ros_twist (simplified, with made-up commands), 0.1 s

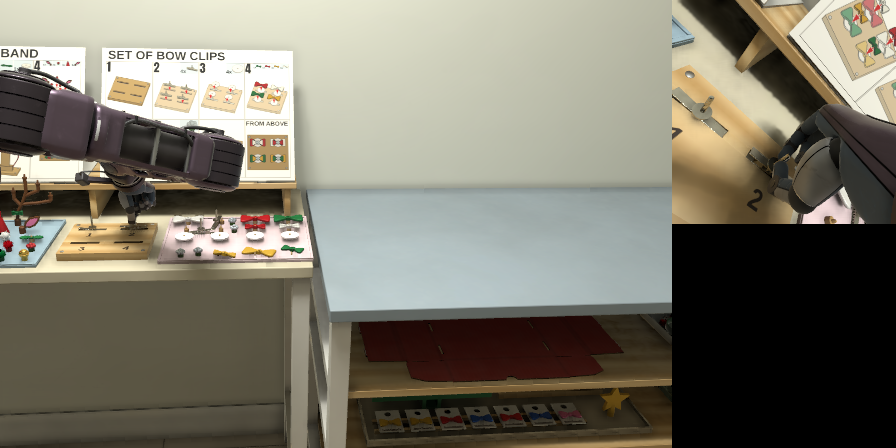R 494 -26 30, 3 -5 -100, 91 41 1, 0, tips 15 31 90, 16 45 92, 5 36 60, -8 34 53, -18 33 48. Base. Camera -618 -817 578, 88 28 -38, 31 -95 3

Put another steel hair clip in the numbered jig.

twist: {linear: {x: 0.000, y: -0.004, z: -0.013}, angular: {x: 0.27, y: 0.09, z: 0.00}}
gripper: {position: 0.000}
thumb: {thumb_x: 0.000, thumb_y: 0.000, thumb_z: 0.000}
index: {index_x: 0.000, index_y: 0.000, index_z: 0.000}
middle: {middle_x: 0.000, middle_y: 0.000, middle_z: 0.000}
ring: {ring_x: 0.000, ring_y: 0.000, ring_z: 0.000}
little: {little_x: 0.000, little_y: 0.000, little_z: 0.000}
cmd_vel: {linear: {x: 0.000, y: 0.000}, angular: {z: 0.00}}
